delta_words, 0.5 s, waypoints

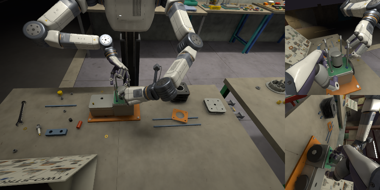R -108 482 538, -19 71 -68, 96 0 -26, 51, tips 15 13 125, 24 80 126, 6 80 125, -10 40 66, -21 40 60. L -39 491 456, -21 85 48, 98 15 16, 35, tips 15 -12 111, 15 -81 112, 7 -44 74, -10 -40 66, -21 -39 59. Base. Camera 626, 3 72 69, 100 -5 0

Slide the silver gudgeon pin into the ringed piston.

R right 1 near 6 open 1t500500500i500500500m500501500r500500500l499500499 L right 0 close 1t500501500i500500499m500500500r500500500l500500500 B500500500
